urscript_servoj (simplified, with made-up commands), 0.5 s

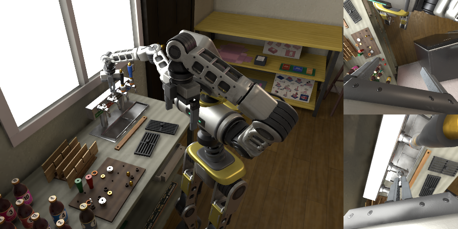R joints 62 111 -82 65 -73 78 67, 156 -725 259, 0 0 -100, -91 41 0, 7. L joints 154 32 -99 89 -33 115 -114, 280 136 643, 0 0 -100, 0 100 0, 110. Torso joints 485. Base. Camera 665 661 1124, -45 -67 -59, -82 57 -1
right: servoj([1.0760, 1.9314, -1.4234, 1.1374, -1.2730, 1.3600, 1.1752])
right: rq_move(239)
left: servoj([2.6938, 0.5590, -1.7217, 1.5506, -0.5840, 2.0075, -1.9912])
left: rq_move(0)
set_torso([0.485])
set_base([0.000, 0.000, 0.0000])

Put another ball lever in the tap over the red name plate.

right: servoj([1.0882, 1.9334, -1.4244, 1.1402, -1.2818, 1.3660, 1.4518])
right: rq_move(254)
left: servoj([2.6938, 0.5599, -1.7218, 1.5513, -0.5842, 2.0075, -1.9915])
set_base([0.000, 0.000, 0.0002])
